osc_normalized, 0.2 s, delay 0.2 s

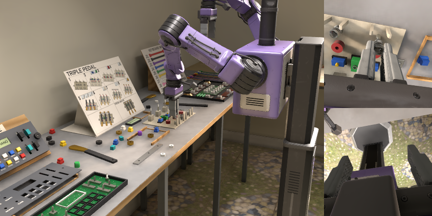R 334 -131 386, 0 0 -100, 0 -100 0, 94. L 432 18 59, 0 0 -100, 1 100 0, 15. Base. Camera -233 1546 597, 41 -86 -30, -90 -43 0

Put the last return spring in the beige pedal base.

[0.000, 0.000, 0.000, 0.000, 0.000, 0.000, -1.00, 0.001, 0.000, -0.027, 0.000, 0.000, -0.007, 0.80, 0.000, 0.000, 0.000]
